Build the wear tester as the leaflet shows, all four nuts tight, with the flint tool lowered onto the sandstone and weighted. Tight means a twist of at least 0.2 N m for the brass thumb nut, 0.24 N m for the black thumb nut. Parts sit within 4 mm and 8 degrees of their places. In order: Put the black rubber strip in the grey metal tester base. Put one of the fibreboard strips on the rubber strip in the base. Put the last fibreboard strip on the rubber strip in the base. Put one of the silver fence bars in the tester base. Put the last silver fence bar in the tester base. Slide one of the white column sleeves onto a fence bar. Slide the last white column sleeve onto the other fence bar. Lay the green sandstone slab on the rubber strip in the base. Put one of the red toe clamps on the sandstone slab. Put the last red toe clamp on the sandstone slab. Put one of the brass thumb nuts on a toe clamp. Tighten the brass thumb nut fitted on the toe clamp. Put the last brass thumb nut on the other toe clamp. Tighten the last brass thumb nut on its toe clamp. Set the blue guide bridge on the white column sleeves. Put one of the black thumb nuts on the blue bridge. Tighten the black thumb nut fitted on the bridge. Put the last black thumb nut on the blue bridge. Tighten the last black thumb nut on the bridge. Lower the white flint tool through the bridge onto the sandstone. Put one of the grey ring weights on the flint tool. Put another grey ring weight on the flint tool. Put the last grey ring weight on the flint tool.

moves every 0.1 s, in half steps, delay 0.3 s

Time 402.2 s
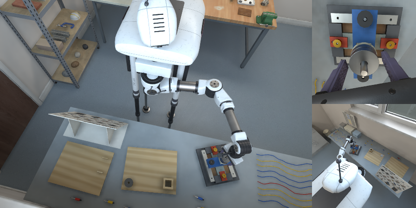C561 R612778313498600499458500591067e593724402

R388486477
R374510475
R370524474
R370532476
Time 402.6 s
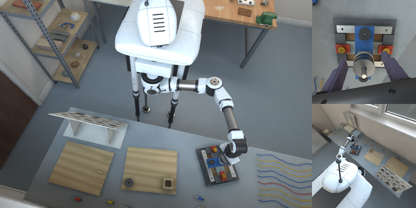C561 R600768311499600499459500591067e592719402

R370536476
R372538477
R372536475500500500500e484516438
R372536475
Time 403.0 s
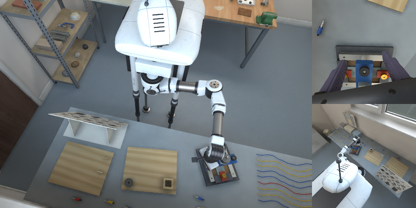C561 R573773306499600499459500591070e591719397

R370536474
R370536474
R372536477
R372536477
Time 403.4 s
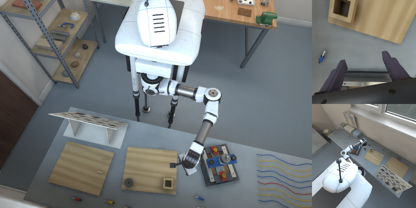C561 R547781301499600499458500591070e588721385

R372536477
R370536474
R372536475500500500500
R372536475
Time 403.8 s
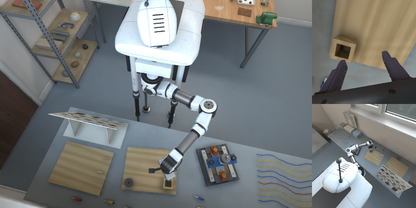C561 R520789296499600500458500591070e580723368

R372536475
R374534475
R388532479
R408526482
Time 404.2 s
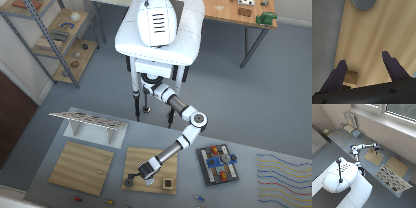C561 R493796291500600500458499591070e566727350

R433518487
R457512491
R480506497
R494502499
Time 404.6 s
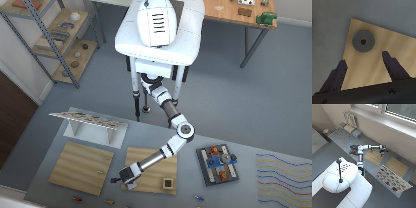C561 R472802287500600501458499591070e548731337

hold
hold
R500516500502500500500
R502536498
R502550498
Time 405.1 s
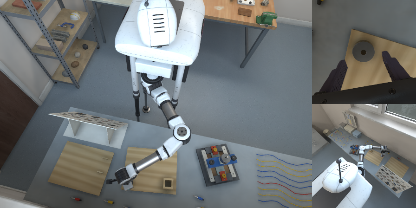C561 R468804286499600500458500591070e544732335

R502552500
R500542500
R500530500
R500516500
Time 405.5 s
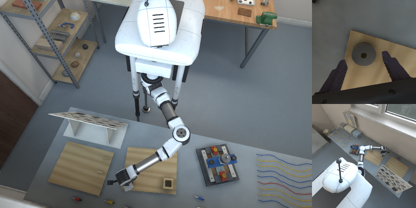C561 R468810286499600501458499591070e543735334

hold
hold
R500498500500500500460
R500498500500500500460
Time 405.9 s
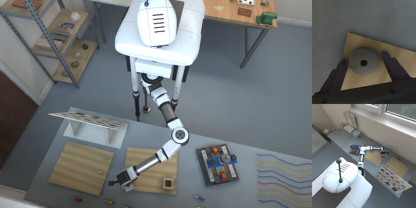C561 R468816286499600501458499591070e543739334

R500500500500500500460
hold
R500500500500500500460
R500500500500500500490
R500498500500500500490
R500486500500500502490
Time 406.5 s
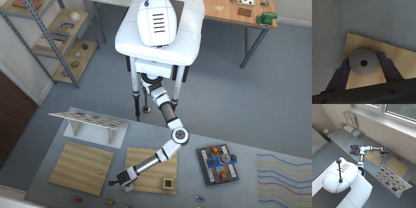C561 R468816286499600501458499591054e543739334

R500474500
R500470500500500500500
R500474500
hold
R500494500
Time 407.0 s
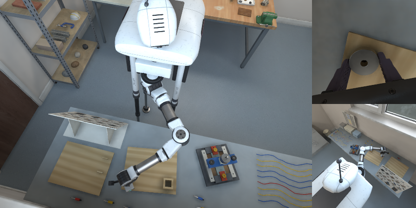C561 R468814286498600501458499591053e543738334

R500498500
hold
R504496501
R518480503
R539462507e535488518
R573448514e561476535
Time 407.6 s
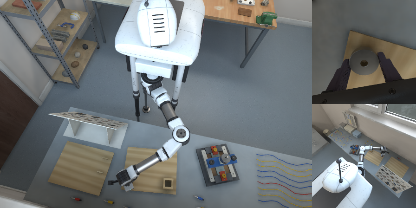C561 R468811286499600501458499591053e543736334

R602446521e582470552
R622446524
R628450523
R628454525
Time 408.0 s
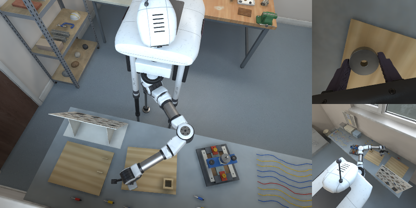C561 R476805287499600501458499591053e551733338

R628454525
R630454526
R630454526
R628456525
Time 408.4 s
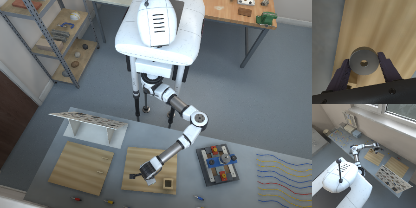C561 R501794292499600500458499591053e569727353

R628456523
R628454523
R628454525
R628454525
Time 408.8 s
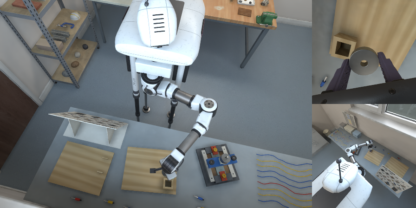C561 R528785297499600500458499591053e582722371

R628456525
R628454523500500500500
R630456524
R630456526
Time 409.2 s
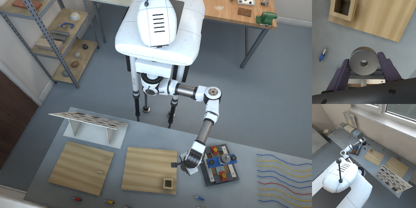C561 R555776302499600500458499591053e588719387

R628456525
R626460523
R622468524500498500500
R604484519
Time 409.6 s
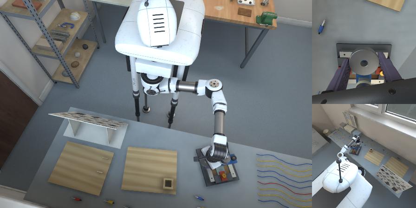C561 R582767307498600500459499591053e591717397

R583500516
R547516508
R520524503
R504518501
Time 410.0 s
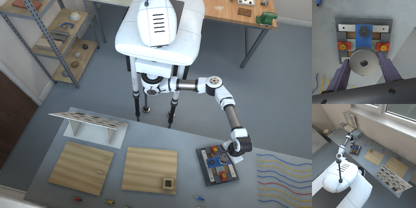C561 R606761312498600500458499591053e591716401

R500508500
R498500500
hold
hold
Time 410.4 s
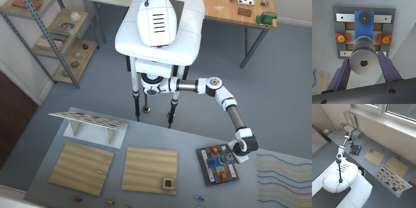C561 R613765313498600500458499591053e592718401

hold
R500498500498500500500
R500500502
R500504502
R500508500
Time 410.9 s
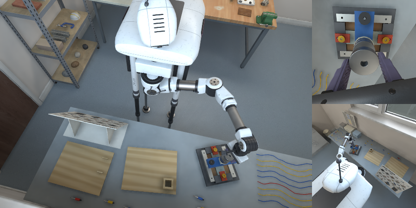C561 R613765313498600500458499591053e592718401

R500510500
R500510500
R500508500
R500508500
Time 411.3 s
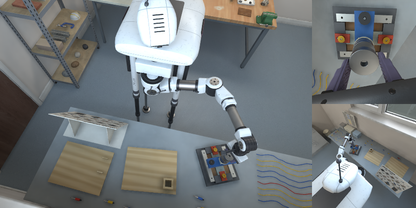C561 R613766313498600499458500591053e592718401

R500510500
R500510502
R500506502
hold
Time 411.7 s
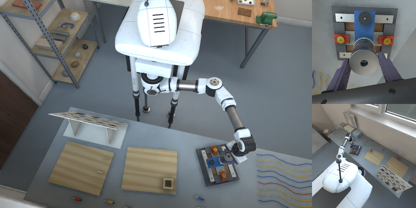C561 R613768313498600499458500591053e592719402

hold
R498512498
R498522498
R498524498
R498514498
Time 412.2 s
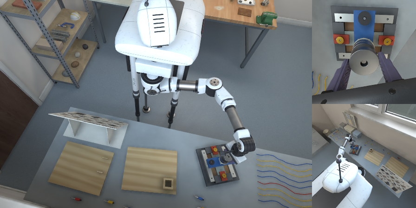C561 R613770314498600499458500591053e592720402

hold
R500500500
hold
hold
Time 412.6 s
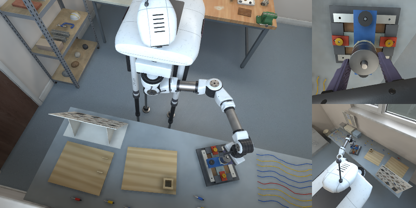C561 R612774313498600499458500591053e593722402

R500502500500500500514
R500502500500500500513
hold
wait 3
R500494500
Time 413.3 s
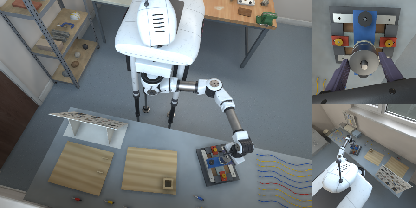C561 R612774313498600499458500591065e593723402

R500472502
R495444505
R479414519
R461402536500500498500
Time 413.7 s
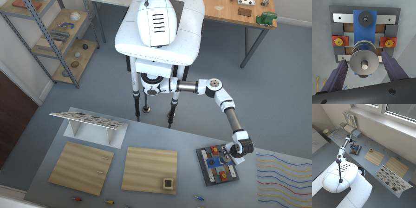C561 R612773313498600499458500591066e593722402

R452408547
R452428547502500498500
R463452536
R476470524
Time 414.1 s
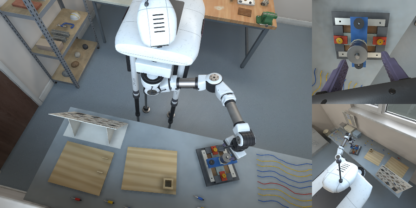C561 R607756318499600499458501591066e592714405

R487484514500500500500
hold
hold
hold
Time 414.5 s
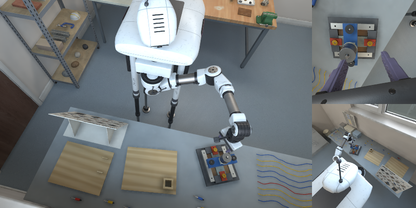C561 R600747325500600500458500591066e590708413

hold
hold
hold
hold
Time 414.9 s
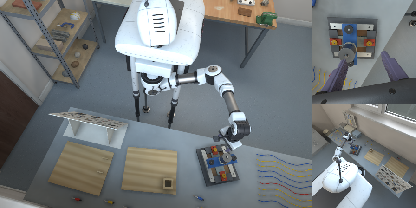C561 R600746325500600500458500591066e590707414

hold
hold
hold
hold
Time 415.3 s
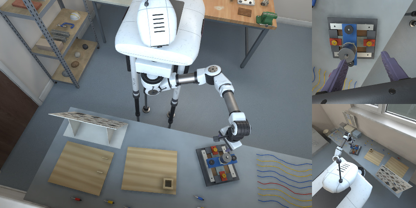C561 R600746325500600500458500591066e590707414

done
